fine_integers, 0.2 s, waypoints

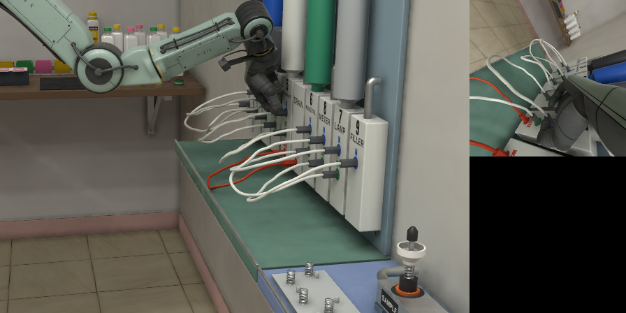R 758 -34 166, 43 -10 -90, 6 99 -8, 16, tips 22 31 129, 23 80 131, 8 52 89, -13 49 81. Camera 159 -1747 552, 27 93 -26, 96 -28 2
75842,-3377,16597,496,26951,-1311,1638,2154,3082,12906,2298,8038,13051,825,5221,8939,-1343,4868,8091

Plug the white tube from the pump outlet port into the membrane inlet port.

74784,-3095,18699,509,26759,-1280,2076,2252,2804,12881,2274,8371,13050,826,5151,8871,-1337,4837,8080
